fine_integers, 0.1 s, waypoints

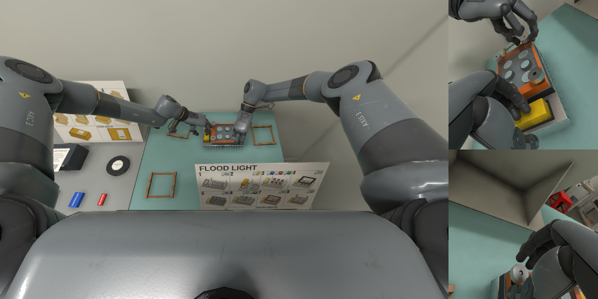R 504 -88 83, -3 2 -100, -90 44 4, 33, tips 17 22 124, 26 72 124, 6 71 124, -13 40 67. L 543 113 68, 1 -2 -100, -21 98 -2, 31, tips 17 -23 124, 26 -70 125, 6 -70 124, -13 -40 66. Base. Head 0 62. Camera 112 0 693, 47 0 -88, 0 -100 0
50365,-8768,8344,16615,-26511,-525,3343,1667,2161,12376,2578,7162,12446,560,7145,12448,-1309,4006,6662,54333,11322,6777,-3281,31207,-296,3053,1666,-2327,12356,2563,-7023,12508,560,-7037,12409,-1309,-4001,6643,0,0,0,-14,10804

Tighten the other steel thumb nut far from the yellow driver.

50496,-8731,8231,18643,-24973,-474,3368,1631,2096,12378,2587,7157,12449,560,7277,12450,-1322,4005,6673,54247,11683,5636,-3246,31209,-26,3335,1676,-2324,12358,2572,-7485,12600,560,-7069,12473,-1338,-4069,6546,5,0,-10,-18,10788
